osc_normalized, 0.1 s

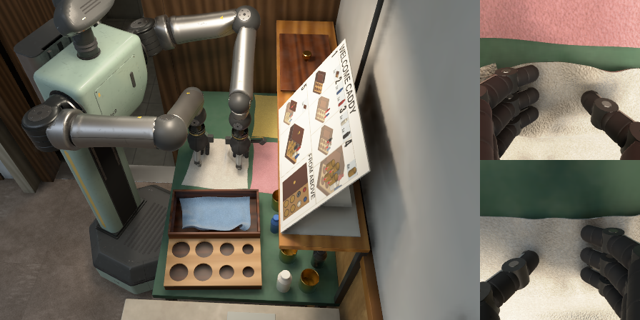R 317 129 818, -1 1 -100, -37 93 1, 40, tips 0 -30 145, 23 28 146, 0 28 147, -23 27 146. L 463 184 818, -1 2 -100, 37 -93 -2, 40, tips 0 30 145, 23 -29 147, 0 -28 146, -23 -28 146. Base. Camera 908 -696 2065, -28 55 -78, 89 45 0

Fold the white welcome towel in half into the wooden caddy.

[-0.002, 0.002, -0.007, 0.000, 0.000, 0.000, 0.52, 0.000, 0.000, 0.000, 0.000, 0.000, 0.000, 0.000, 0.000, 0.000, 0.000, 0.000, 0.000, 0.000, 0.000, 0.000, 0.000, 0.000, 0.000, 0.50, 0.000, 0.000, 0.000, 0.000, 0.000, 0.000, 0.000, 0.000, 0.000, 0.000, 0.000, 0.000, 0.000, 0.000, 0.000]
